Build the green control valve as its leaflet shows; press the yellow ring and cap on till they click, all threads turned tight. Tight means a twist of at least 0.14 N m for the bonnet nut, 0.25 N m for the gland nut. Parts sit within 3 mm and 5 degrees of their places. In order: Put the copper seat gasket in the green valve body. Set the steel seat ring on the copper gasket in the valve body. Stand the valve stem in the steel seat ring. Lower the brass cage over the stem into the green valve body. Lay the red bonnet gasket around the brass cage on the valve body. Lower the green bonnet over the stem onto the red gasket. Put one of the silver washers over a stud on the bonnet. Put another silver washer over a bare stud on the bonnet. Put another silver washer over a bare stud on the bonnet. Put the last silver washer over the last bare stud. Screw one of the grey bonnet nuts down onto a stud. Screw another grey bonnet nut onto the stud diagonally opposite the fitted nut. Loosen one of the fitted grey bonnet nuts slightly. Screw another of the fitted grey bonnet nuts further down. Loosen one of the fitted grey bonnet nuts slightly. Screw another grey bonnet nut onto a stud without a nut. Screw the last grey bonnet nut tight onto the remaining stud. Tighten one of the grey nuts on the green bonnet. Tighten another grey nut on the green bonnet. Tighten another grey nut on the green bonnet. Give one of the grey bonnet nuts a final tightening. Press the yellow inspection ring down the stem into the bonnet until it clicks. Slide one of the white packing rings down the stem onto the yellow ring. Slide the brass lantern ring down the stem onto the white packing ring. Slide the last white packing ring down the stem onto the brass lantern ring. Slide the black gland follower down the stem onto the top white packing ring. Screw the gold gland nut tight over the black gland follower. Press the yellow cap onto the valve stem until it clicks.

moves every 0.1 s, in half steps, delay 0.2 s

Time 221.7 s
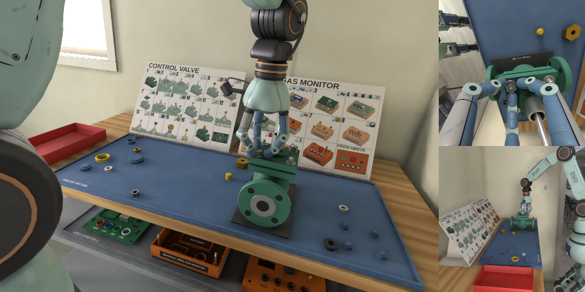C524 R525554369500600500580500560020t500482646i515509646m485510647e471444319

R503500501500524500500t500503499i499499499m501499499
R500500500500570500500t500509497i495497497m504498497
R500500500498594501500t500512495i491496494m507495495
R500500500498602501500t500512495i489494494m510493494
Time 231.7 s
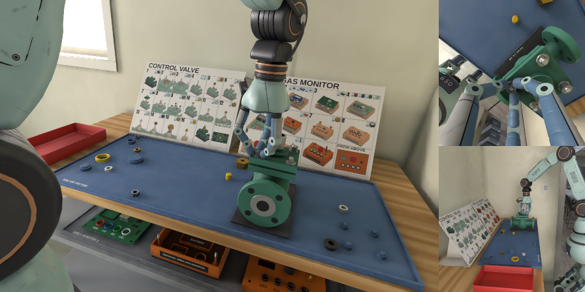C524 R525554369500600500600500491014t500484646i513503646m490511645e471445319

R500500500502422499500t500495500i506506500m493501500
R500500500502404499500t500503501i497500501m501495501
R500500500500398500500t500509501i497499501m501496501
R500500500500404500500t500501500i499500500m500498500
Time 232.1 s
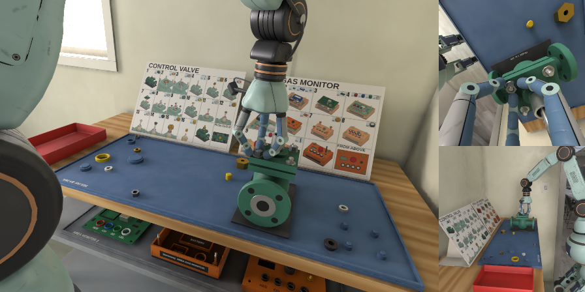C524 R525554369500600500594500535026t500478646i518510646m483512646e471444319

R502500499500430500500t500503497i495497497m505497497
R502500499500470500500t500506495i491494494m510495494
R501500502500524500500t500511495i486492493m514492493
R500500500500570500500t500508497i489494495m509495496
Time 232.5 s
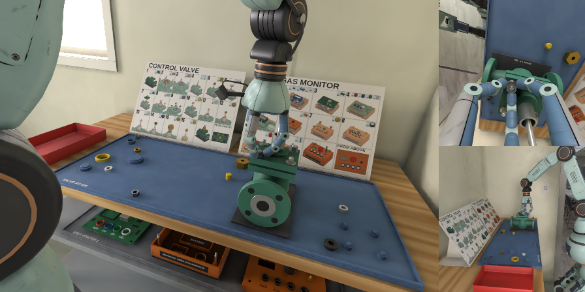C524 R525554369500600500559500580018t500482646i515509646m485508646e471444319

R500498500500594500500t500507498i491496497m506495498
R498500501500602500500
R498500501498598501500t500508497i491496496m506491496
R500500500500586500500t500506498i494498497m505493496
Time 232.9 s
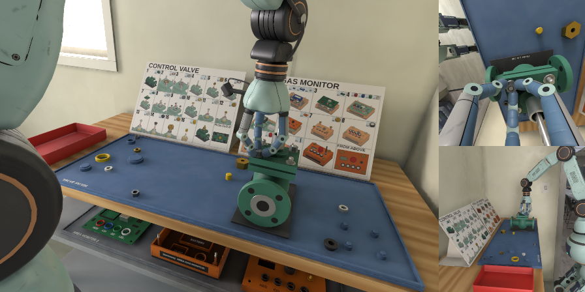C524 R525554369500600500591500541013t500484646i512506645m489509645e471444319

R500500500500554500500t500501500i498500499m502498499
R500500500500518500500t500498500i500503500m499501500
R500500500500482500500t500496500i502504500m496501500
R500500500500450500500t500495500i503504500m495501500
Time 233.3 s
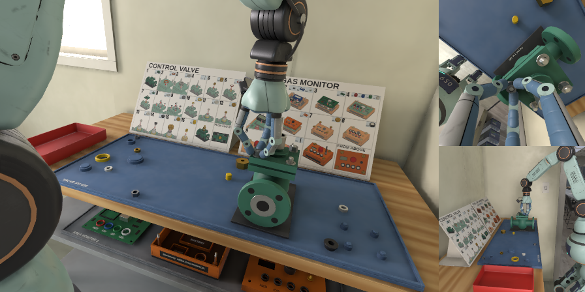C524 R525554369500600500600500491014t500484646i514504645m489511646e471444319

R500500500500424500500t500497500
R500500500500404500500t500504500i498500501m501496501
R500500500500396500500t500504500i498500501m501497501
R500500500500402500500t500504501i497499501m502497501
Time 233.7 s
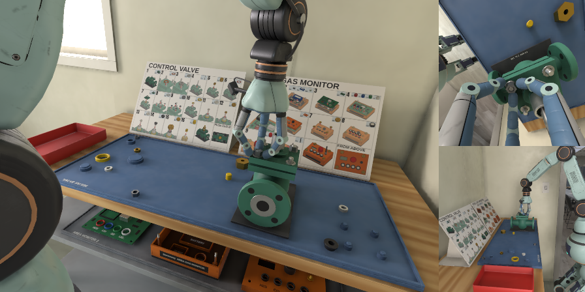C524 R525554369500600500594500534023t500479646i516508645m485511646e471444319

R500500500500430500500t500499500i496498500m504497500
R500502500500470500500t500501499i499499499m502499499
R500502500500524500500t500506497i494496496m506496496
R500502500500570500500t500510496i489493494m511494493
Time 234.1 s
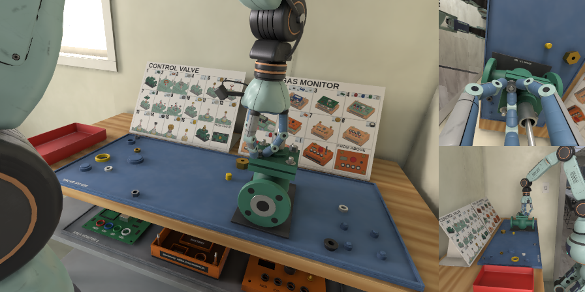C524 R525554369500600500558500582017t500482647i513509647m487508647e471444319

R500500500500594500500t500511495i487493493m513492492
R500500500500600500500m511491493
R500500504500600500500i487493493
R502500504500588500500t500509496i490496495m507494496
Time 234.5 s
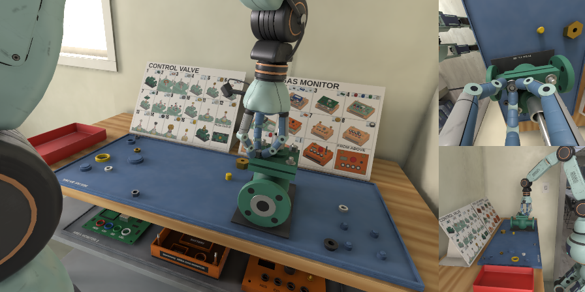C524 R525554368500600500591500542015t500481647i514507646m490508645e471444319

R501500502502554499500t500502500i498501500m502497499
R499500498502518499500t500497501i503504501m499499500
R499500498500482500500t500495501i505506501m497500500
R500500500500450500500t500493500i505505501m495500500
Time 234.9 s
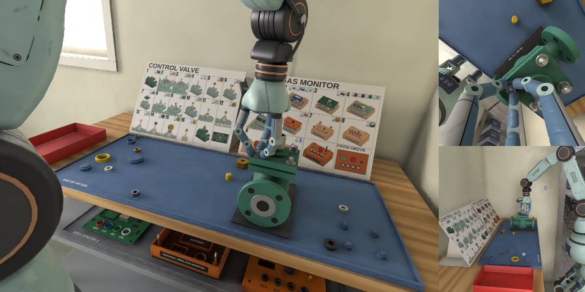C524 R525554369500600500600500491014t500482647i513504645m490510645e471445320

R501500502500422500500t500496500
R500500500500414500500i503502500m496501500
R500500500500446500500i502502500m496501501
hold
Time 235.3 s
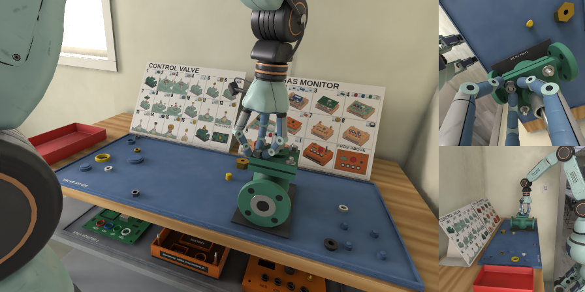C524 R525554369500600500594500533025t500476647i518509646m486510645e471445319

R500500500500498500500
Rm498501500
hold
R500498500i500501500m499500500
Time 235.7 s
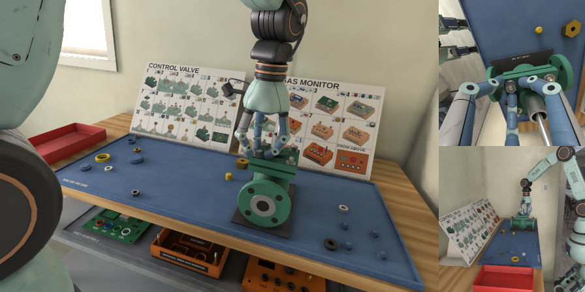C524 R525554369500600500588500548028t500476647i520510646m483511646e471445319

R500486500
R500470500t500502499m499499500
R503448501500504500500
R506428504500510500500
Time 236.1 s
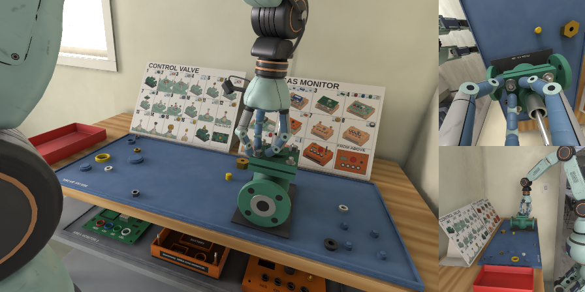C524 R525552369500600500588500548029t500476647i520511646m481511646e471444319

R519422509500530500500
R533426514500552500500
R541444519498562501500
R543466522498568501500
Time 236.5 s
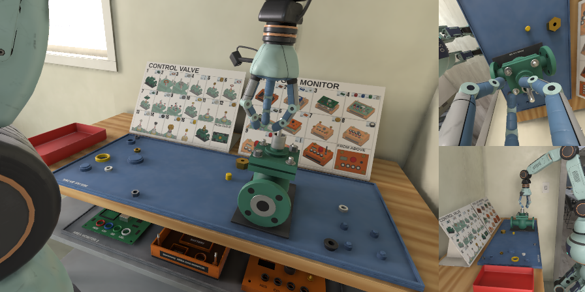C524 R527538370500600500593499537029t500478646i520511646m481511646e468442316

R543484522500568500500
R544494520500568500500
R543510518500568500500
R541526519500566500500
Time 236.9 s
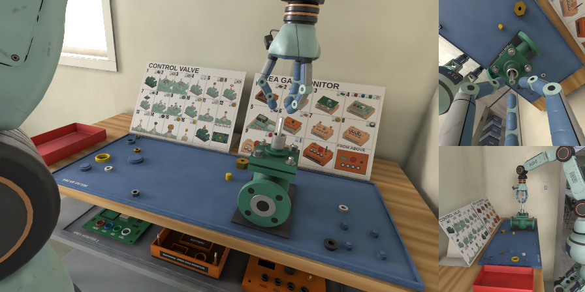C524 R537529375500600500598500482029t500478646i520511646m481511646e473445319

R537552519499558498500
R529576516499548498500
R517576508500528500500
R505562502502512499500
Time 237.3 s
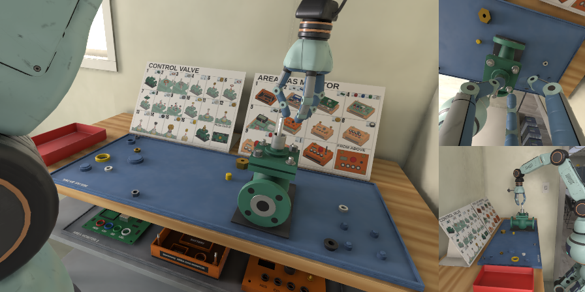C524 R546538379500600500580500439029t500478646i520511646m481511646e481450325

R500534500
hold
R500500500
hold
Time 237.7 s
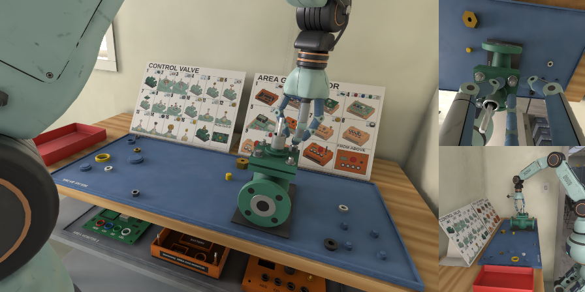C524 R547549380500600500573500432029t500478646i520511646m481511646e485453329

R500502500
R501512497500494500500
R502522495500488500500
R500524496
R499522498
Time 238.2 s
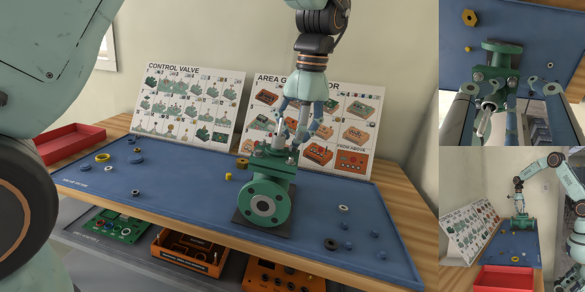C524 R547550379500600500576500435029t500478646i520511646m481511646e485453329

R500512500
hold
Rt500504500i496498500m503499500
R500500500
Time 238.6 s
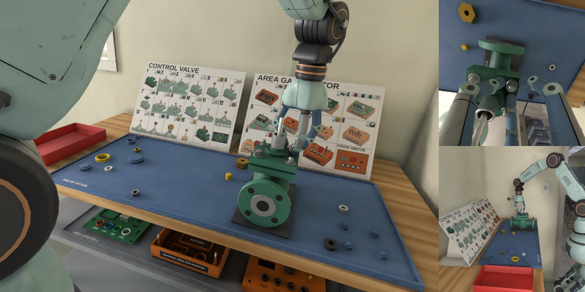C524 R547554379500600500577500436029t500478646i520511646m481511646e486454329

Rt500504500i496498500m503498500
Rt500504500i496498500m503498500
Rt500504500i496498500m503498500
Rt500504500i496497500m503498500
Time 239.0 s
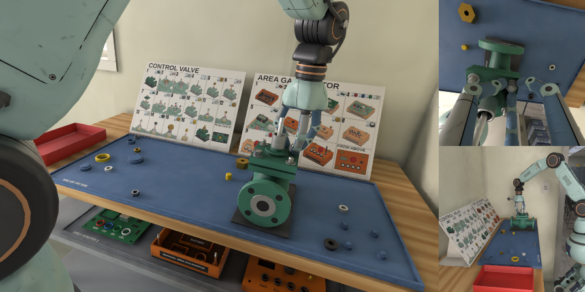C524 R547554379500600500577500436021t500482646i516509646m483509646e486454329

Rt500499500i496497500m504498500
Ri500499500
Rt500502499i499499499m501500500
Rt500510496i489494494m509495495
Rt500516493i481489488m517491489
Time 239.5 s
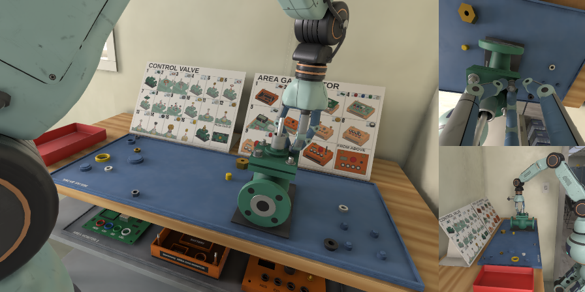C524 R547554379500600500577500436015t500483647i513507647m487507647e486454329

Rt500516492i480489487m518490488
Ri481489488m517490489
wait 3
R500498500500498500500
R500498500500494500500
R500500500500490500500
R500500500500486500500
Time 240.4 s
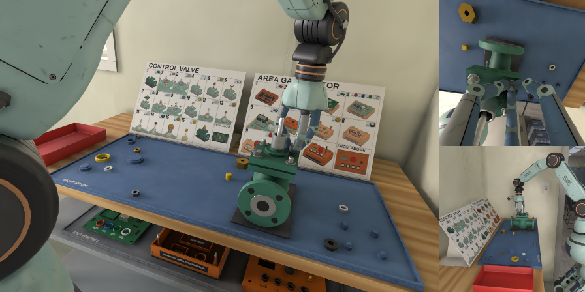C524 R547554379500600500577500437011t500486646i511507646m488507646e486454329

R500498500500482500500
R500498500500476500500
R499498498500472500500i483488489m518492490
R499500498500470500500
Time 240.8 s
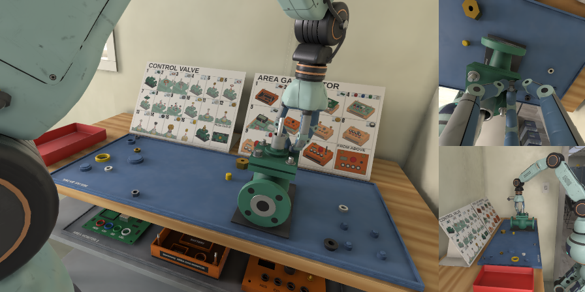C524 R547554379500600500584500445011t500486646i510508646m487506646e486454330

R499500498500468500500t500517491i482485487m522492487
R499498498500468500500t500519490i481483485m525492485
R499498498500470500500t500520488i479481482m528491482
R501500497500472500500m529492482
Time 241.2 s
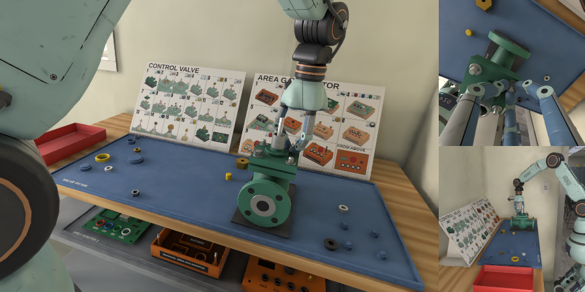C524 R547554379500600500594500465011t500486646i509509646m486504646e486454330

R501498497500476500500i481479483m529493482
R500498496500486500500i482478483m529495482
hold
Rt499521488i483476483m531496482
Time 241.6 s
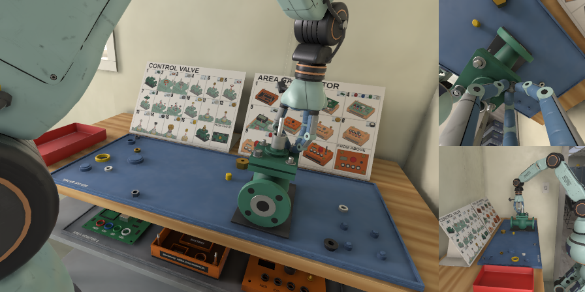C524 R547554379500600500599500485012t500486646i507511645m485503646e486454330

hold
Rt499517491i485480486m525495486
Rt500507497i494493496m510498496
Rt500499500i501500500m499500500
Rt500497500i502501500m497502500
Rt500496500i504502500m496503500
Rt500493499i509502499m494506500
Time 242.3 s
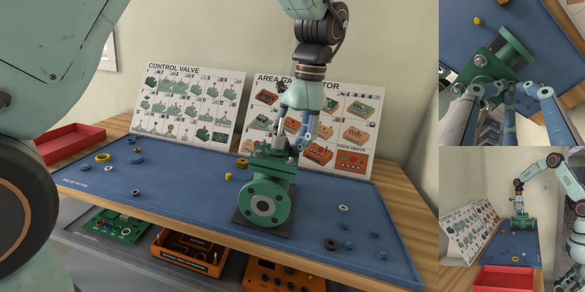C524 R547554379500600500599500487014t500484647i508512646m485503646e486454329

Rt500494500i510501500m497506501
Rt500494500i507499501
R500500500500502500500m500503501
R498500501500518500500t500495501
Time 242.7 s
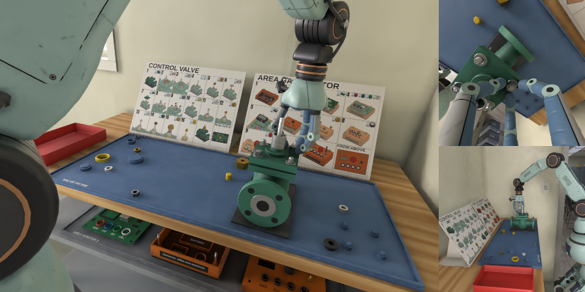C524 R547554379500600500599500487026t500479646i516513646m480508646e486454329

R497502499500538500500
R500500500500562500500
R500500500498584501500t500503501i496497500m505498500
R500500500498598501500t500511500i491494500m509495500
